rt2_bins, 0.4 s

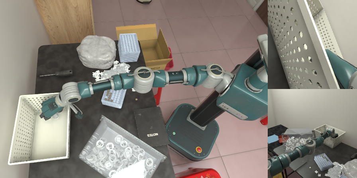R 621 -717 46, -8 -33 -94, 95 -32 4, 38, tips 15 20 124, 23 74 125, 6 73 125, -10 41 64, -22 40 58. Camera 731 -259 949, -45 -21 -87, -56 82 10

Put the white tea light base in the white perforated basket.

0 126 133 164 130 123 121 153 128 128 128 128 128 128 128 128 128 128 128 129 129 127 129
